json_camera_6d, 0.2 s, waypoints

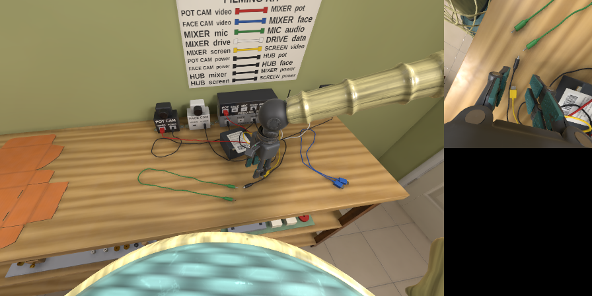R 124 70 654, -8 69 72, -42 -68 60, 42. Base. Head 3 48. Camera 635, 0 -67 -75
{"arm": {"position": [0.124, 0.070, 0.654], "rotation": [-0.902, 0.256, -0.347, -0.423, -0.676, 0.603], "gripper": 0.042}, "base": [0.000, 0.000, 0.000], "head": [0.051, 0.841]}

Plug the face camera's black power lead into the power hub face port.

{"arm": {"position": [0.126, 0.091, 0.671], "rotation": [-0.905, 0.252, -0.343, -0.418, -0.677, 0.605], "gripper": 0.034}, "base": [0.000, 0.000, 0.000], "head": [0.051, 0.841]}
